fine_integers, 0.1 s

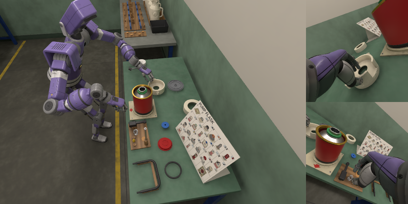R 449 -371 232, 1 0 -100, 98 17 1, 18, tips 15 31 124, 24 63 126, 6 63 125, -10 41 66. L 574 112 78, 33 -15 -93, -84 39 -37, 28, tips 15 -25 124, 24 -68 126, 6 -68 125, -10 -40 66. Base. Camera 746 -1066 1122, -8 66 -75, 99 12 0
44930,-37128,23167,20137,24030,67,1751,1545,3079,12393,2427,6342,12584,596,6320,12490,-978,4055,6571,57414,11228,7838,-15636,24446,-4604,2845,1509,-2495,12418,2367,-6836,12550,624,-6844,12504,-987,-4026,6615,0,0,0

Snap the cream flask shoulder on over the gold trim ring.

44932,-37128,23162,20137,24031,64,1747,1543,3084,12393,2426,6343,12582,595,6320,12487,-976,4055,6579,57446,11280,5984,-15634,24431,-4595,2828,1498,-2423,12440,2365,-6842,12549,622,-6849,12501,-1035,-4025,6582,9,4,0
